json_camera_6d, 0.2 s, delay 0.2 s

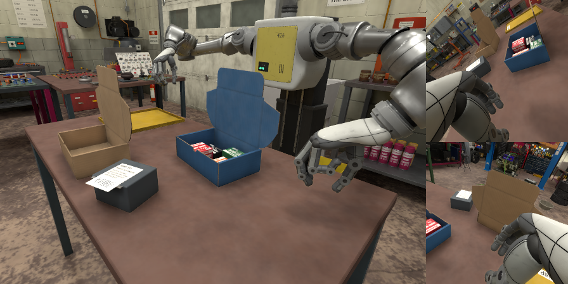R -187 -259 1037, 24 96 14, -68 27 -68, 34, tips 14 25 134, 25 76 135, 7 76 135, -11 77 131. L 218 76 479, -8 91 42, 90 25 -36, 35, tips 14 -25 134, 26 -76 135, 6 -76 135, -11 -43 71. Base. Camera 383, 1 -93 -38
{"right": {"position": [-0.187, -0.259, 1.037], "rotation": [0.695, -0.069, -0.715, -0.678, 0.265, -0.685], "gripper": 0.034, "thumb": [0.014, 0.025, 0.134], "index": [0.025, 0.076, 0.135], "middle": [0.007, 0.076, 0.135], "ring": [-0.011, 0.077, 0.131]}, "left": {"position": [0.218, 0.076, 0.479], "rotation": [0.429, -0.345, 0.835, 0.900, 0.248, -0.360], "gripper": 0.035, "thumb": [0.014, -0.025, 0.134], "index": [0.026, -0.076, 0.135], "middle": [0.006, -0.076, 0.135], "ring": [-0.011, -0.043, 0.071]}, "base": [0.000, 0.000, 0.000]}

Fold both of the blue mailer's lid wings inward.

{"right": {"position": [-0.185, -0.259, 1.036], "rotation": [0.696, -0.067, -0.715, -0.679, 0.265, -0.685], "gripper": 0.034, "thumb": [0.014, 0.026, 0.134], "index": [0.025, 0.076, 0.135], "middle": [0.007, 0.076, 0.135], "ring": [-0.011, 0.077, 0.131]}, "left": {"position": [0.219, 0.076, 0.479], "rotation": [0.429, -0.344, 0.836, 0.899, 0.249, -0.359], "gripper": 0.035, "thumb": [0.015, -0.025, 0.134], "index": [0.026, -0.076, 0.135], "middle": [0.006, -0.076, 0.135], "ring": [-0.011, -0.043, 0.071]}, "base": [-0.074, 0.060, 0.114]}
